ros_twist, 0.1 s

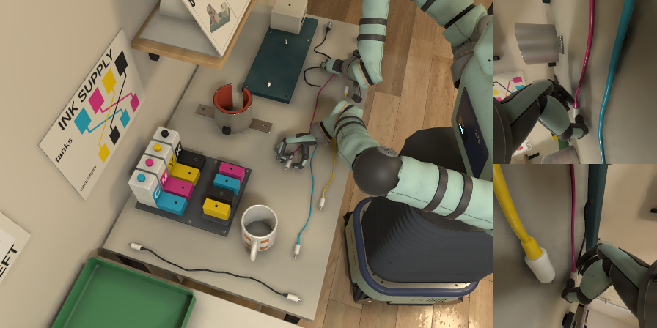R 374 -378 801, -30 -64 -71, 91 -42 0, 13, tips 13 21 90, 14 58 91, 5 37 62. L 548 -19 802, 31 63 -71, -90 43 0, 13, tips 14 -21 90, 14 -57 91, 5 -37 62. Base. Camera 652 519 1739, 1 -50 -87, -100 -1 0

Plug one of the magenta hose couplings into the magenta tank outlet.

right_twist: {linear: {x: -0.001, y: 0.003, z: -0.011}, angular: {x: 0.00, y: 0.00, z: 0.00}}
right_gripper: {position: 0.006}
right_thumb: {thumb_x: 0.000, thumb_y: 0.000, thumb_z: 0.000}
right_index: {index_x: 0.000, index_y: 0.000, index_z: 0.000}
right_middle: {middle_x: 0.000, middle_y: 0.000, middle_z: 0.000}
left_twist: {linear: {x: 0.006, y: 0.000, z: -0.005}, angular: {x: 0.00, y: 0.00, z: 0.00}}
left_gripper: {position: 0.006}
left_thumb: {thumb_x: 0.000, thumb_y: 0.000, thumb_z: 0.000}
left_index: {index_x: 0.000, index_y: 0.000, index_z: 0.000}
left_middle: {middle_x: 0.000, middle_y: 0.000, middle_z: 0.000}
cmd_vel: {linear: {x: 0.000, y: 0.000}, angular: {z: 0.00}}
